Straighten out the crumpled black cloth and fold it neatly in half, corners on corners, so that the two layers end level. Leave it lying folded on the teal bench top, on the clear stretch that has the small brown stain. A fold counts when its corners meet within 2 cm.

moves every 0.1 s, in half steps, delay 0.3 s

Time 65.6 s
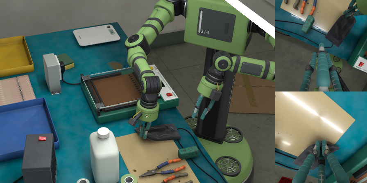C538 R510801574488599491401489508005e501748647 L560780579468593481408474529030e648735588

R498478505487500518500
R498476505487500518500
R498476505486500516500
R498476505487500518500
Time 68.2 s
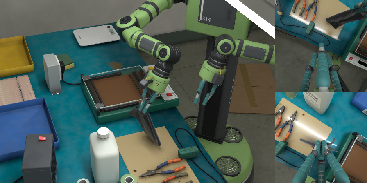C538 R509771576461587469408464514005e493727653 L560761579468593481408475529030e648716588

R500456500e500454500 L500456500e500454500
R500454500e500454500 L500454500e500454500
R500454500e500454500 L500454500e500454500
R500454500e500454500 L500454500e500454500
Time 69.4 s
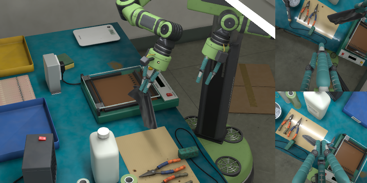C538 R509749576461587469408464514005e493706653 L560739579468593481408475529030e648694588

hold
hold
hold
hold
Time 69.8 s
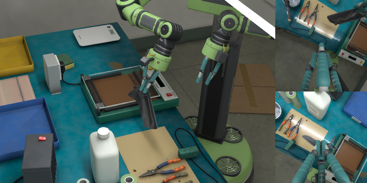C538 R509749576461587469408464514005e493706653 L560739579468593481408475529030e648694588

hold
hold
hold
hold
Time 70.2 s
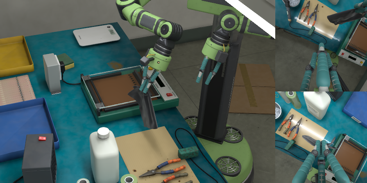C538 R509749576461587469408464514005e493706653 L560739579468593481408475529030e648694588

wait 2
R493496508502508499500
R485490519502516499500
R475486531502526499500
R468484539502532499500e485486510
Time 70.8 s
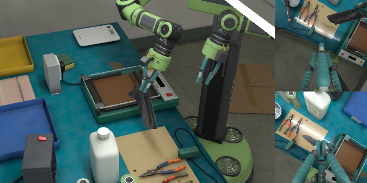C538 R509749577461587469408464515005e493706653 L560739579468593481408475529030e648694588

R467482544504536498500e482476509
R467482544503538496500e481468507
R467484544503538496500e479468511
R467484544503538496500e478466514
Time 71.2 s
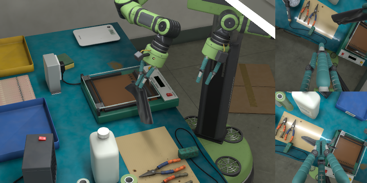C538 R504746583457588478412465531005e491704655 L560739579468593481408475529030e648694588

R466486547504538498500e480466513
R466488547504538498500e481468515
R466492547503538496500e480472517
R467494549501538497500e479474520
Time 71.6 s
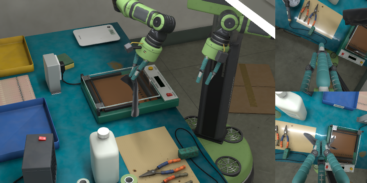C538 R498743591455589490421466551005e487698657 L560739579468593481408475529030e648694588

R466496551501540497500e475472526
R466498551499538498500e477476525
R466498551499538498500e475476531
R468500550499538498500e477474530
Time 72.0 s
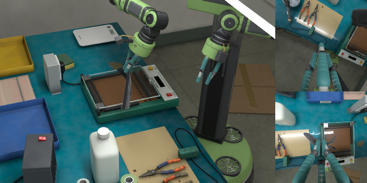C538 R491742600455589501435467569005e483693661 L560739579468593481408475529030e648694588

R468500550501538497500e479472529
R468500550501538497500e479474529
R468498550501538497500e481476532 Le500496500
R468498552499540498500e482476534 Le500496500
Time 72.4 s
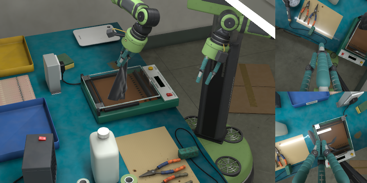C538 R485742610458590511453468582005e478688666 L560739579468593481408475529030e648694588

R468500552499538498500e481478537
R468500552499538498500e483476536
R468500550501538497500e484478535
R468500552501538497500e483488538
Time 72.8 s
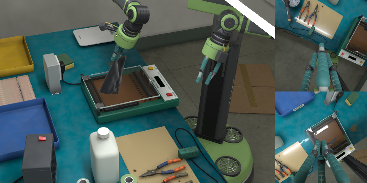C538 R479742619463591520475469592005e475684673 L560739579468593481408475529030e648694588

R470500551499538498500e483498540
R471500553499538498500e484500542
R472500555500538500500
R471500558500538500500
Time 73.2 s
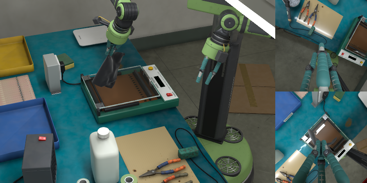C538 R473742629470591528497469595005e472681680 L560739579468593481408475529030e648694588

R473500557502538499500
R473502557502538499500
R473502557502538499500
R473502557501538502500
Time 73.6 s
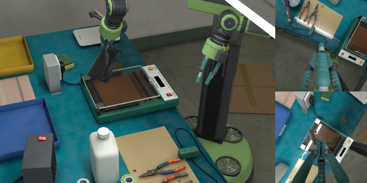C538 R468742639478591534520470593005e469681688 L560739579468593481408475529030e648694588

R475502556501538502500
R475502556500538500500
R475500556500538500500
R473500557500538500500
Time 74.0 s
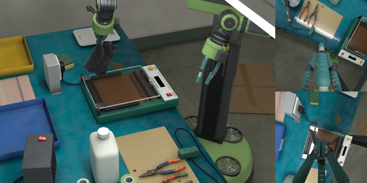C538 R463742650487591539541469586004e467683697 L560739579468593481408475529030e648694588

R473502557500538500500
R474504554500538500500
R479508551501538502500
R482514548501538502500
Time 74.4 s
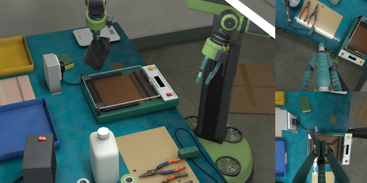C538 R459743660497591541561469573004e466684706 L560739579468593481408474529030e648694588

R487532549503534501500
R492550549504530498500
R501566549506526499500
R504574543506524499500
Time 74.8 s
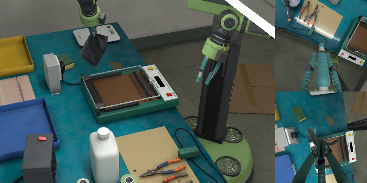C538 R455745669506591541577469557004e467685714 L560739579468593481408474529030e648694588

R509574540506520499500
R513570538504514498500
R516564539
R519560542
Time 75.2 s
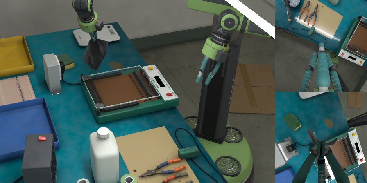C538 R456758678514589543584466543004e467688718 L560739579468593481408475529030e648694588

R524552546498500501500
R530544550496500502500
R532538553495500503500
R535534554494502501500
